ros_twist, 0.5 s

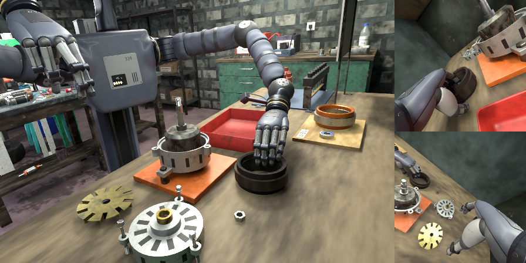R 511 -259 274, 0 0 -100, 97 25 0, 94, tips 15 -8 124, 23 101 125, 6 101 125, -10 40 66, -21 39 60. L 647 112 30, 18 -37 -91, -40 82 -41, 43, tips 15 -18 124, 21 -76 125, 4 -77 125, -12 -77 122, -27 -82 109. Camera 1002 -344 345, -75 55 -37, 62 78 -9

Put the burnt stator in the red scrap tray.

right_twist: {linear: {x: 0.000, y: 0.000, z: 0.000}, angular: {x: 0.00, y: 0.00, z: 0.00}}
right_gripper: {position: 0.095}
right_thumb: {thumb_x: 0.000, thumb_y: 0.000, thumb_z: 0.000}
right_index: {index_x: 0.000, index_y: 0.000, index_z: 0.000}
right_middle: {middle_x: 0.000, middle_y: 0.000, middle_z: 0.000}
right_ring: {ring_x: 0.000, ring_y: 0.000, ring_z: 0.000}
right_little: {little_x: 0.000, little_y: 0.000, little_z: 0.000}
left_twist: {linear: {x: 0.000, y: 0.000, z: 0.000}, angular: {x: 0.00, y: 0.00, z: 0.00}}
left_gripper: {position: 0.031}
left_thumb: {thumb_x: 0.000, thumb_y: -0.014, thumb_z: 0.000}
left_index: {index_x: 0.000, index_y: 0.014, index_z: 0.000}
left_middle: {middle_x: 0.000, middle_y: 0.013, middle_z: 0.000}
left_ring: {ring_x: 0.000, ring_y: 0.016, ring_z: 0.000}
left_little: {little_x: 0.000, little_y: -0.004, little_z: -0.001}
